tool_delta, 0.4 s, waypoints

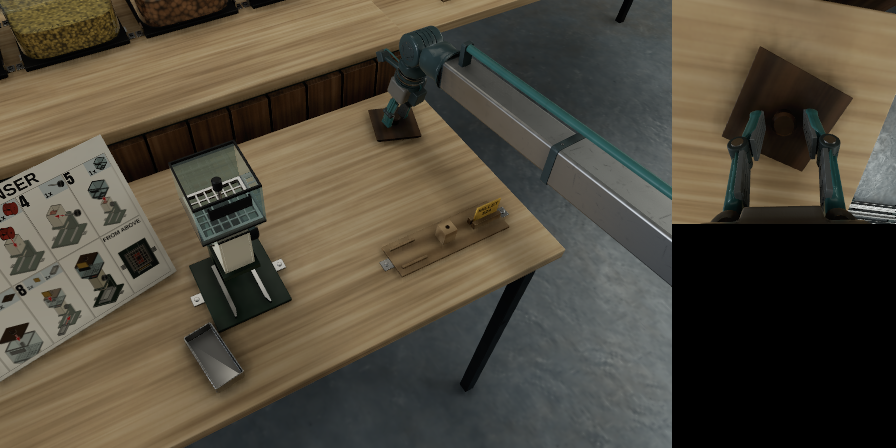R 156 937 1046, -13 98 16, 78 0 63, 40. Base. Camera 1750, 1 79 61, 100 -1 0

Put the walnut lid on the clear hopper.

R499500502500500500460 B500500500
